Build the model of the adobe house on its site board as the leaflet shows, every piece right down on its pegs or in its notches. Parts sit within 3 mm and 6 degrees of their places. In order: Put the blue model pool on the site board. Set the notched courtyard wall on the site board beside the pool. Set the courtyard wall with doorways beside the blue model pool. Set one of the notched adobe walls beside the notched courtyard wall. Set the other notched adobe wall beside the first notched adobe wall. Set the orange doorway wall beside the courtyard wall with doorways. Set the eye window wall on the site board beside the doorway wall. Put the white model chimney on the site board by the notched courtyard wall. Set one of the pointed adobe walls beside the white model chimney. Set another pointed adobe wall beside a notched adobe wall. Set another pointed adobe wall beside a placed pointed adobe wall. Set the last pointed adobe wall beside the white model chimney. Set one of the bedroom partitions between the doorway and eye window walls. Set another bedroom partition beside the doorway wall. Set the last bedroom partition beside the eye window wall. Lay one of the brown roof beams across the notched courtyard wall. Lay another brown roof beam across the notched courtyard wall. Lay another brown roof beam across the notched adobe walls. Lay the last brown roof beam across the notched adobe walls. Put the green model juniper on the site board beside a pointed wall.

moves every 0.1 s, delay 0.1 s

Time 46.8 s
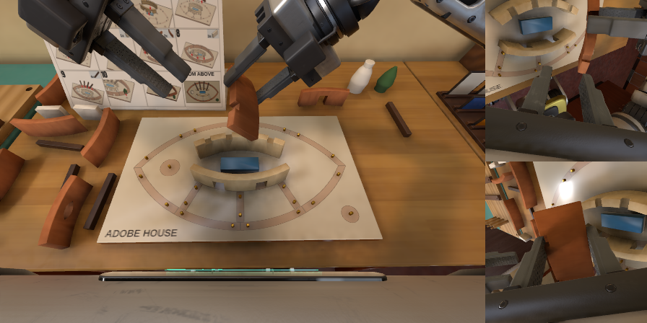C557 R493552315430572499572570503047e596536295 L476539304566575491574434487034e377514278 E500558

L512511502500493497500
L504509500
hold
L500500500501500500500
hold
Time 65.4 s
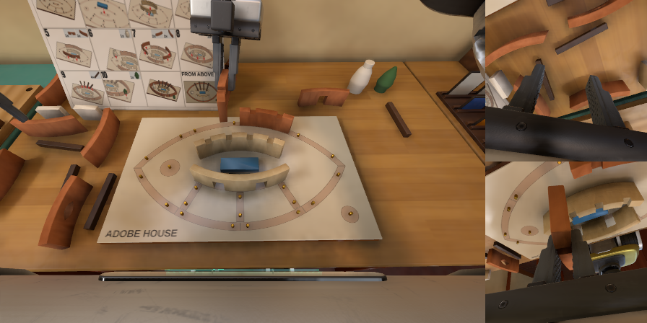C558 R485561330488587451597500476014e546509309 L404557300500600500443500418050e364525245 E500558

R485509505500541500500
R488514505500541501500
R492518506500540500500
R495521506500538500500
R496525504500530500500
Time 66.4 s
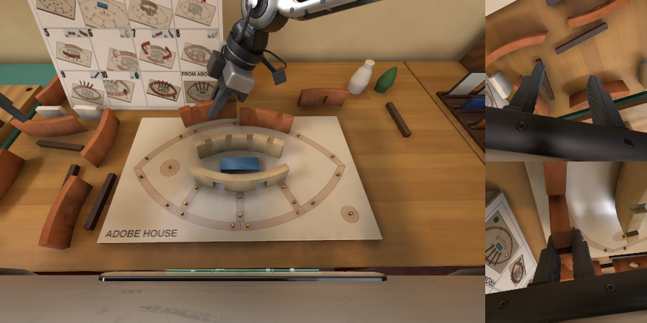C558 R476580334451586489520499402014e562506307 L404557300500600500443500418050e364525245 E500558

hold
hold
R502501500
R504502500
R504503500
R503504501
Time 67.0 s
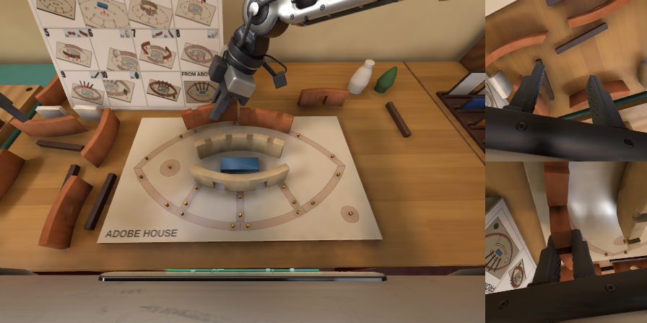C558 R477582334451586489521500402014e562507307 L404557300500600500443500418050e364525245 E500558

R502504500
R501503500
R500503500
R500504500
R500505500
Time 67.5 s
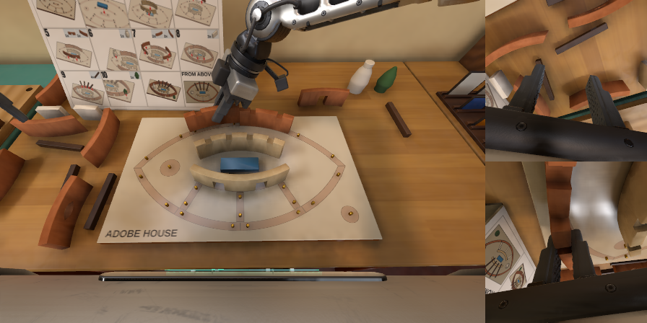C558 R478584334451586489521500402014e563508308 L404557300500600500443500418050e364525245 E500558

R500505500
R500505500
R500504500
hold
R500502500
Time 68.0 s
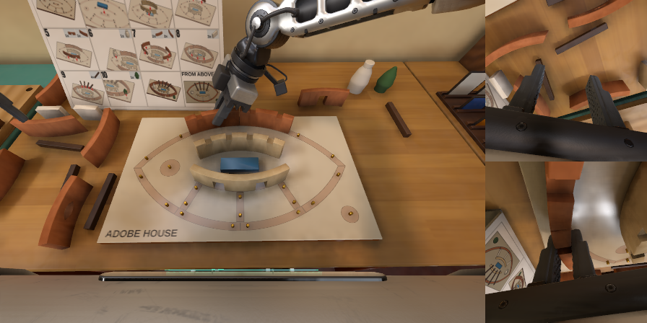C557 R478586334451586489521500402014e563509308 L404557300500600500443500418050e364525245 E500558

hold
hold
R500500500
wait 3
R500500500500500500514
R500500500500500500510
hold
hold
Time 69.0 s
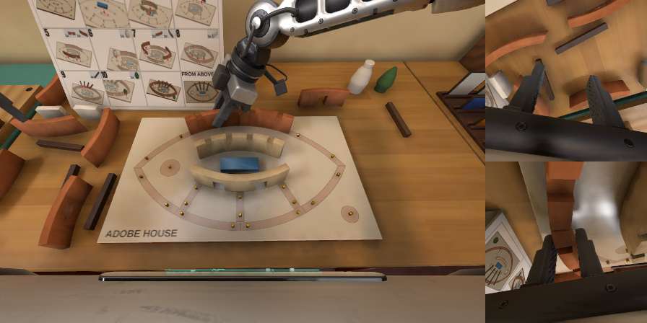C558 R478586334451586489521500402024e563509308 L404557300500600500443500418050e364525245 E500558

R500497500
R500488500
R502475501
R508461503501501500500
R519457506501502499512
R535467511500503498500
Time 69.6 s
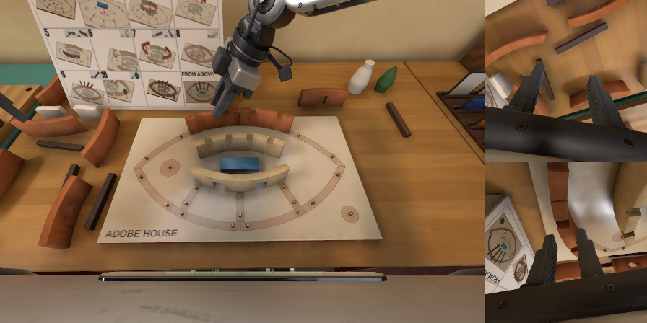C558 R479576334451586490520500402024e565503306 L404557300500600500443500418050e364525245 E500558

R548482515500504497500
R555495518500505496500
R556503519500506496500
R556506519500507496500
R557507519500507495500
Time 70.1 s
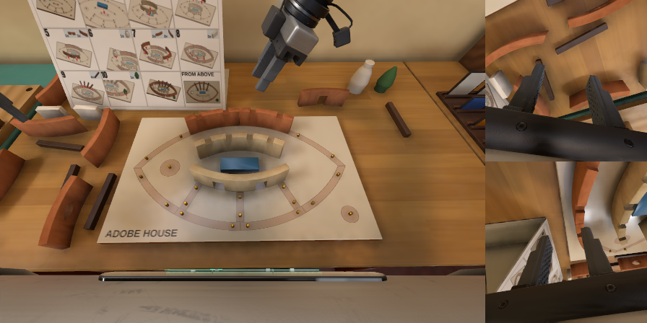C558 R505567343455589495511500401036e581499298 L404557300500600500443500418050e364525245 E500558

R557507518500507495500
R556506518501507495500
R557506519501507495500e520513491
R554508518500506496500e516513493
R547513515499504497500e510511496
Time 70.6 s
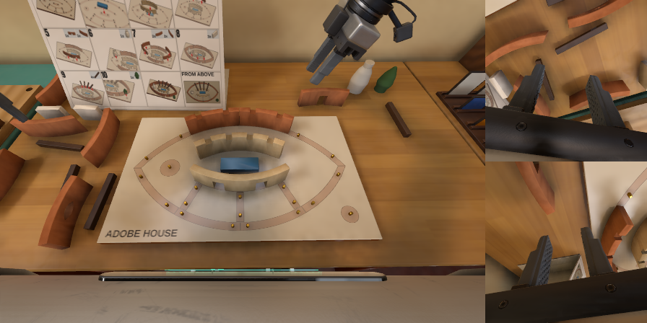C558 R537570353463593501498500400036e594504292 L404557300500600500443500418050e364525245 E500558

R535514511500503498500
R520516506
R509514503500501499500
R502507501
hold
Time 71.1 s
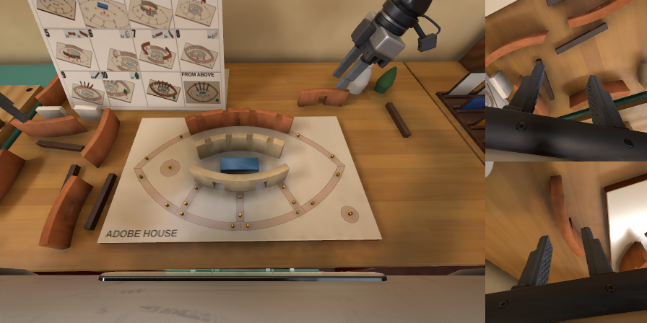C558 R553578358465594502493500400036e597509291 L404557300500600500443500418050e364525245 E500558

hold
hold
R499507501
R499515501
R499521501
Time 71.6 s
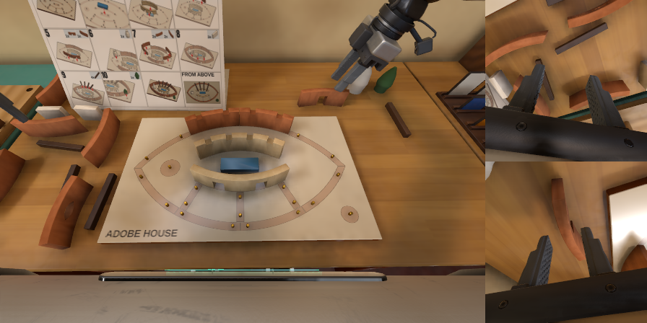C558 R553580358466594502493500400036e597510292 L404557300500600500443500418050e364525245 E500558

R499523501e501516503
R499520500e502516502
R500514500
R500506500
R500502500500500500464
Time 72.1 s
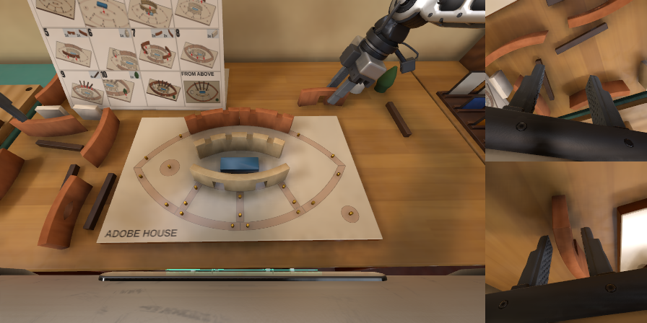C558 R553589358466594502492500400036e597516293 L404556300500600500443500418050e364525245 E500558

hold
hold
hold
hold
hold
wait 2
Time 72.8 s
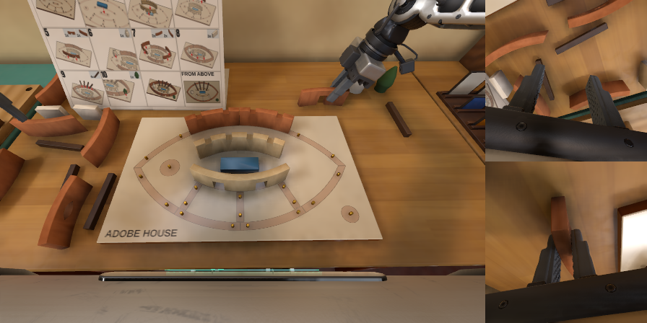C558 R553590359466594502492500400014e597516293 L404556300500600500443500418050e364525245 E500558

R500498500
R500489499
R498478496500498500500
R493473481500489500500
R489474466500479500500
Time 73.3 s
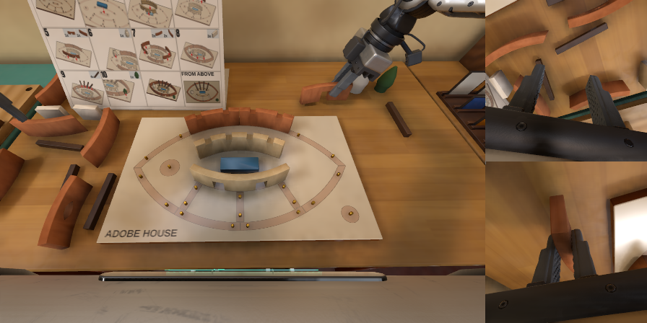C558 R552585358466594502494500400015e598514292 L404556300500600500443500418050e364525245 E500558

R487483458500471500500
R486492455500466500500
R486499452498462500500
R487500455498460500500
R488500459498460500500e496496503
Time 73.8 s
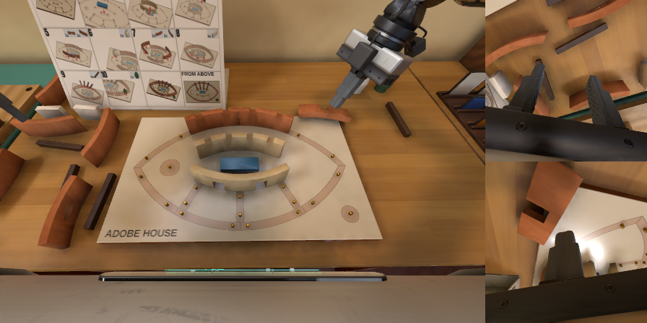C558 R545577334471594483553501415000e603511286 L404556300500600500443500418050e364525245 E500558

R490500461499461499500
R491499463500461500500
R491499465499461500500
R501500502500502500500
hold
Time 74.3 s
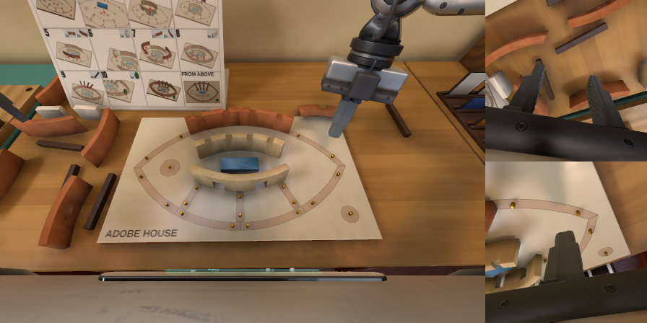C558 R540577314489594468595500468000e601509288 L404557300500600500443500418050e364525245 E500558

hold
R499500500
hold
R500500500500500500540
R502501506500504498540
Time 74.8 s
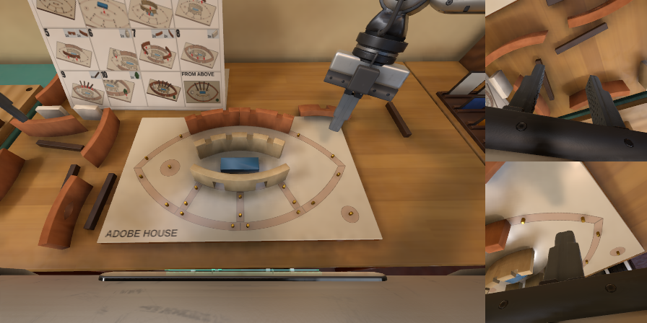C558 R541577319484594471588500453000e602510287 L404557300500600500443500418050e364525245 E500558

R505501514501510495540
R508501522501519491530
R510501527500527488500
R511501529498532486500e482490512
R511501528496534484500
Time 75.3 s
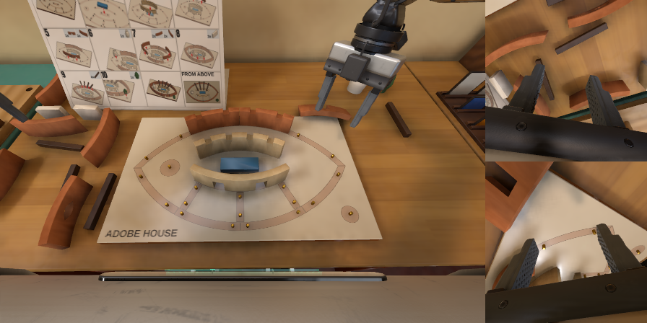C558 R545578329490596475567488426070e598508290 L404557300500600500443500418050e364525245 E500558

R511501526494535484500
R511502525492535486500
R510505525492532488500
R509508524492527490500
R506511517493519494500
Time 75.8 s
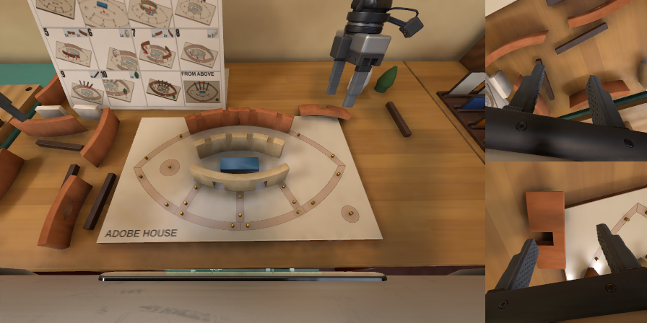C558 R550578342497594467509467406070e585507299 L404556300500600500443500418050e364525245 E500558

R503515510496510497500e491518508
R502512504e499513503
Re501505501
R500500500501500500500
hold
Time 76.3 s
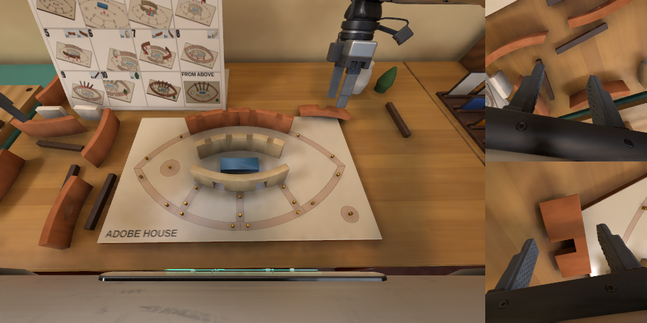C558 R552584347496592461490461409070e580515304 L404557300500600500443500418050e364525245 E500558

hold
R497504499
R493510498
R492513496500501500500
R495513495
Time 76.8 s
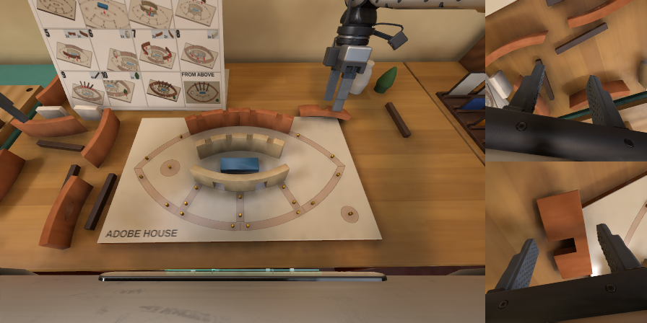C558 R550587347496592461489461408070e580516304 L404557300500600500443500418050e364525245 E500558

R499510496500500500500
R500504499500500500460
R500500500500500500460
R500500500500500500460
R500500500500500500490
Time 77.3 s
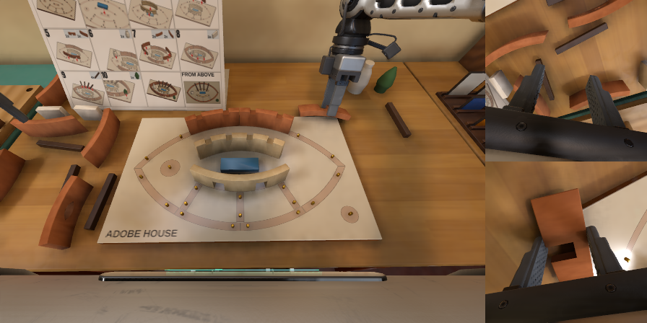C558 R549590346496592461489461409047e580517304 L404557300500600500443500418050e364525245 E500558

R500500500500500500490
R500500500500500500490
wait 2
R500499500
R500492501
R500482503
R496473501499491500500
R491469496498479500500
R489472491498470500500
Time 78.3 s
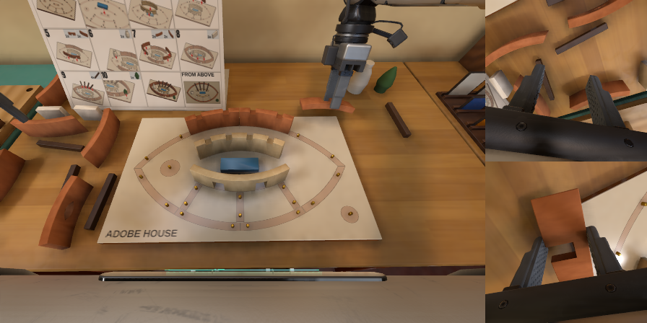C558 R549585346496592461490461408047e579514304 L404557300500600500443500418050e364525245 E500558

R488479488497464499500
R488485487497461499500
R489488488497460498500
R490490489497460498500
R489490491497460498500
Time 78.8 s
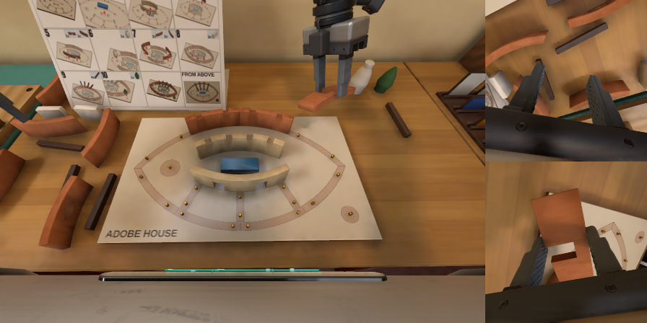C558 R543572340526590464552456427047e572506305 L404557300500600500443500418050e364525245 E500558

R489491492498460497500e490485497
R489492492499460497500e492484496
R489493492499461497500e496486495
R488493493499461497500
R488493494500460497500
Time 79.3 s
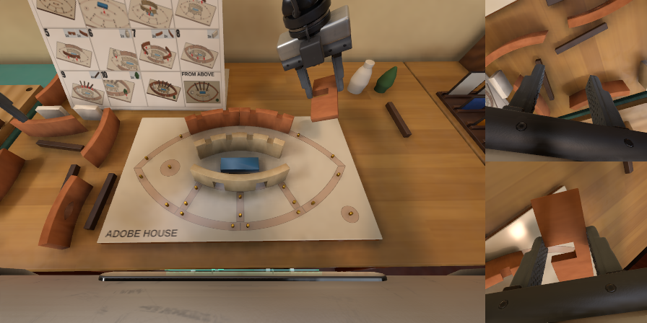C558 R536567335549587492585450485047e568499303 L404557300500600500443500418050e364525245 E500558

R487492495500460497500
R487493495501460497500
R486493495501460497500 L500500500500500500484
R485493494501460498500 L507498501499496501500
R484493493502460498500e514490489 L516496502498491502500
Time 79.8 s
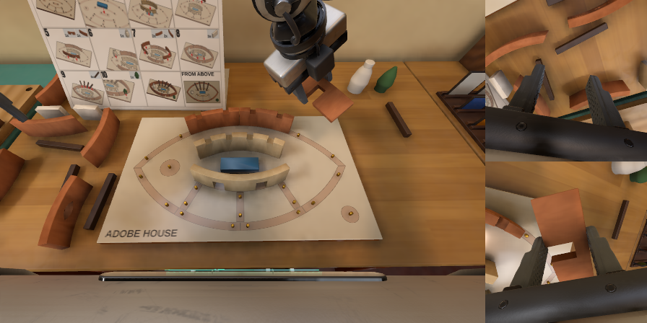C558 R529563332545583532568445548047e570493299 L404557300500600500443500418048e364525245 E500558

R484493493503460498500e517491488 L528494504495483503500
R483493493503460499500e522497488 L537491505492474504500
R482494492502461500500e527501487 L540490505489468504500
R482493491503460500500e529505485 L540491504488464503500
R481492489503460500500e532508484 L538491503488463502500
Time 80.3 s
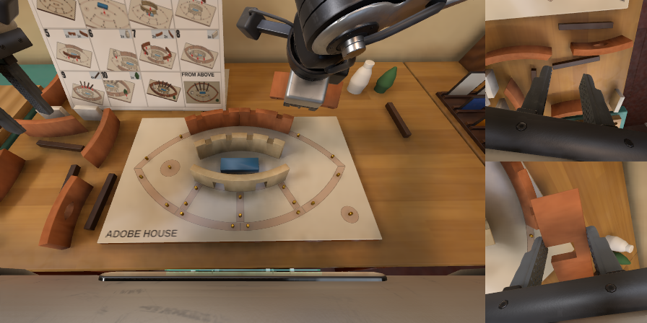C558 R520560328511580559515440579047e581490293 L420553302496599487478486403034e369519264 E500558

R480492488503460500500e533511483 L538491504488462500500
R480492487503460501500e532514482 L538492504487462498500
R480493485503460502500e530515482 L538491504487462496500
R480493484502460502500 L538491505489463494500
R480492483502461502500 L537491506490464493500
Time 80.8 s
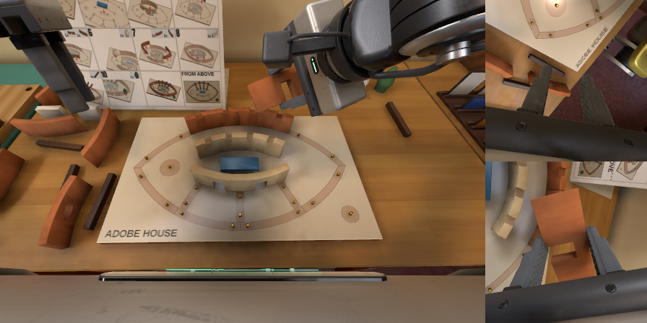C558 R509555321463576554458435563047e598496283 L441548304515593465545463419034e378513279 E500558

R480492482502462503500 L537491507491464492500
R480492481502463503500 L537491508493465490500e498498496
R481494480501465502500e501523511 L539491509494466489500
R481496479501468502500 L541490511495465489500
R484502482500474502500 L543491512497466489500
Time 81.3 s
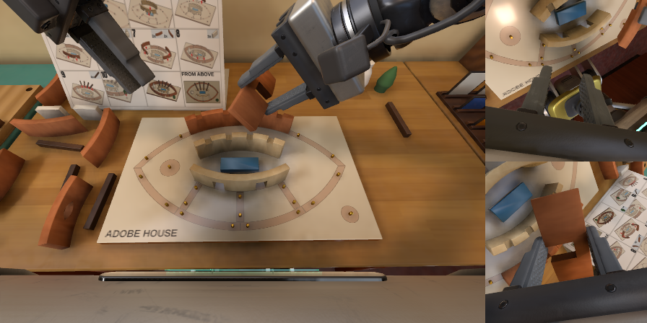C557 R498551311433572518430431519047e604505283 L463542308551582473576443470034e379513280 E500558

R490508489500484501500 L542495512499470490500
R495510495500493501500 L533498509500479492500
R499506498 L516499504501490496500
L503500501
hold
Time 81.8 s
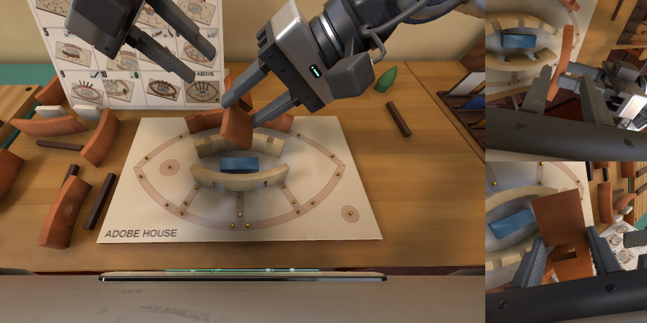C558 R492554305429570499430429500047e601511288 L481540313569572499572431507034e380511280 E500558

hold
L500500500
L501501500
L503506501500499499500
L506512501500497498500
R500500500501499500500 L505509501
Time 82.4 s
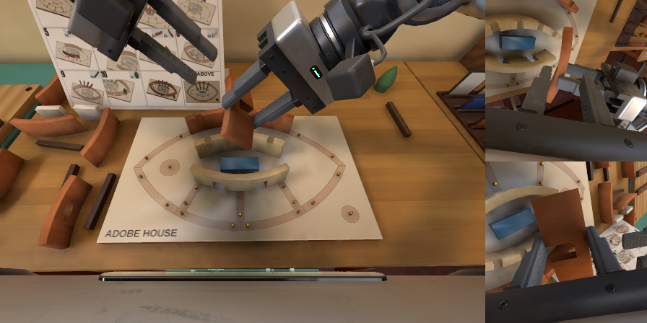C558 R493554305429571499429429500047e602511288 L482541314570572500571430507034e380511280 E500558

L501503501500499500500
R500500500500500500500 L500501500
hold
hold
L506506500
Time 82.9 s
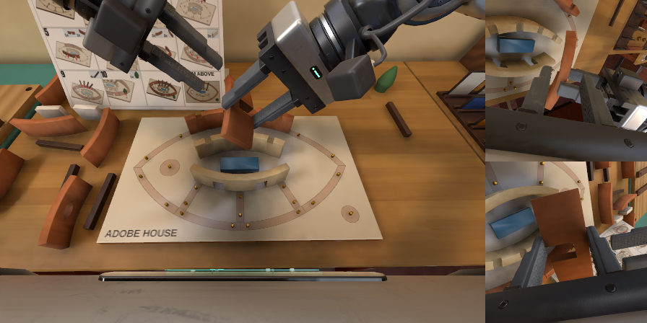C558 R493554305429571499429429499047e602511288 L483543314571571501570430509034e380512281 E500558

L512512500
L517517501500500499500e509498511
L520519501
L518516500501499499500
L513513500
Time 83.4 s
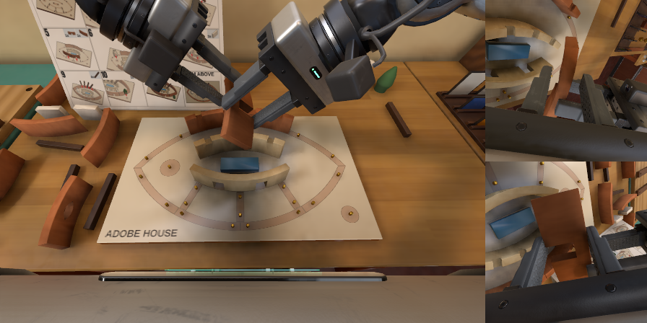C558 R493554305429571499429429499047e602511288 L491552314571570501570429509034e384512286 E500558

L507507500500500499500
hold
L500500500
L499500500500500500466
hold
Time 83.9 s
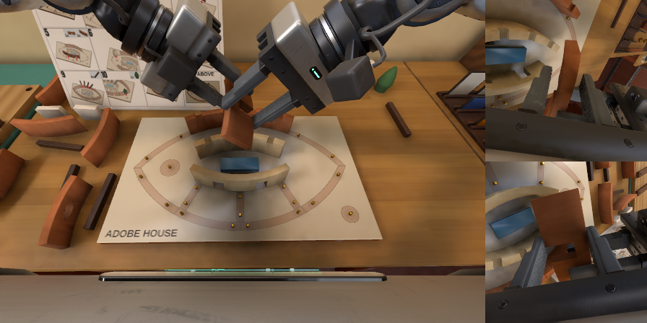C558 R493554305429571499429429499047e602512288 L494554314572569502569428509032e386513288 E500558

hold
hold
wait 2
R500500500500500500515
hold
hold
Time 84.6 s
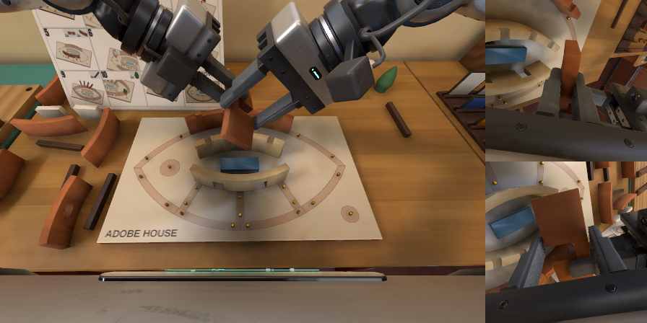C558 R493554305429571500429429499063e601511288 L493554314572569502569428509014e386513288 E500558

hold
R504496500
R511489500
R522484500500500499500
R537482500500501498500
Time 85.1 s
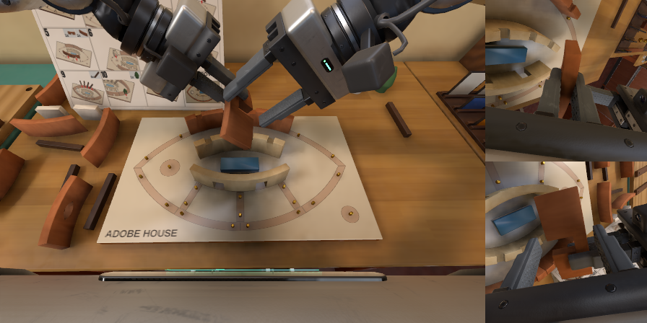C558 R495551305429571500429429499062e603512286 L493554314572569502569428509013e386513288 E500558

R549485499499505496500e529503460 L502498498
R556494498499511491500 L506494493
R558503498498516486500 L510496485502504503500
R557508498497520484500 L515507475506514508500
R556511498496522483500 L518517469509522513500
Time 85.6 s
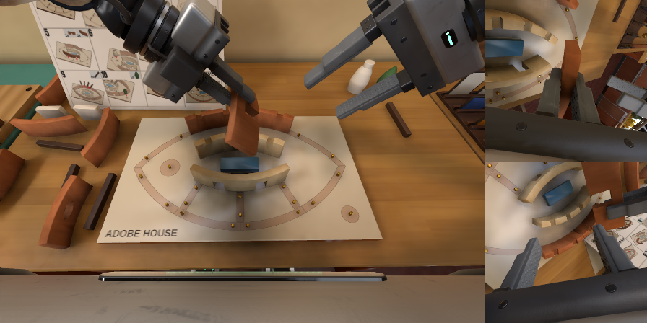C558 R525547305442581511420441515062e617514265 L497553309569572500572431504013e388510289 E500558

R556511498494523482500 L517520469510526515500
R556510498492524482500 L514519472511528516500
R555510497490524482500 L512518475512529517500
R556510495489523483500 L512518476512530517500
R556509494488522485500 L512518476512530516500
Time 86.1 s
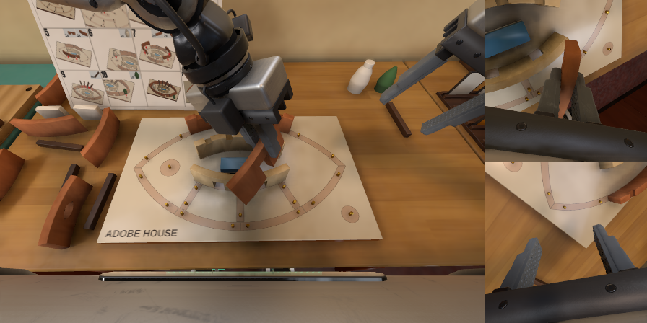C558 R552552303474595516421469553062e622519252 L504563295544589488578455456013e409504301 E500558

R554508494489520488500 L512519476512530516500e557485508
R549508495490517490500 L512519477512529516500
R541507495492513492500 L512520478510526514500
R529505497495508495500 L511522480508522512500
R518503499497504497500 L509522485506516508500
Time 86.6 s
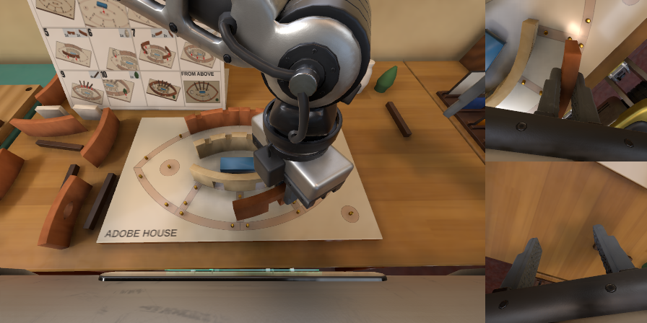C558 R581556300498600501441498581062e623524245 L512575281506600495545493411013e440497305 E500558

R508501499 L505518492504509504500
L501513497
L501506499500501500500
hold
L500500500
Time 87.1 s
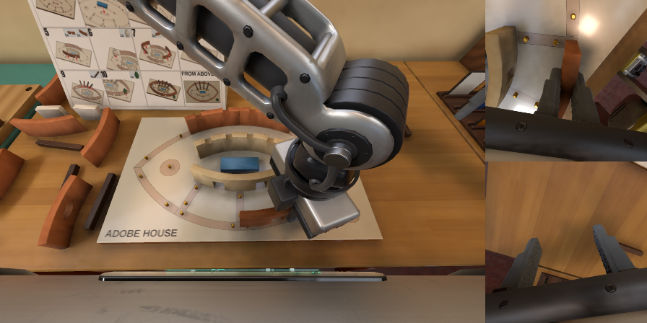C558 R584556299500600499443500582062e624525244 L514582277500600500533500406013e453499304 E500558

hold
L500501500
L500503500500499501500
L501504500
L501504500
L500505500
L500505500
